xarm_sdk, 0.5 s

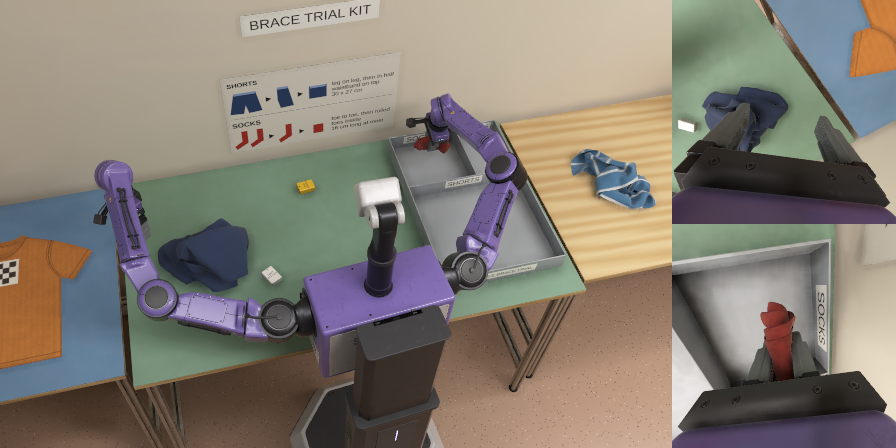R 645 -407 100, 24 -1 -97, 97 -5 24, 24. L 493 549 223, 0 0 -100, 82 58 0, 92. Base. Camera -767 381 1770, 57 -19 -80, -30 -95 1
right.set_servo_cartesian([645.1, -406.5, 100.3, 166.0, 0.0, 87.2])
right.set_gripper_position(217)
left.set_servo_cartesian([492.7, 549.5, 222.5, -179.9, 0.0, 125.2])
left.set_gripper_position(832)
base.move(0.0, 0.0, 0.0)

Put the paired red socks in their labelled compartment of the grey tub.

right.set_servo_cartesian([650.0, -408.6, 70.1, 165.6, -0.4, 86.7])
right.set_gripper_position(161)
left.set_servo_cartesian([492.7, 549.7, 222.4, -179.9, 0.0, 125.2])
base.move(0.1, 0.0, 0.0)
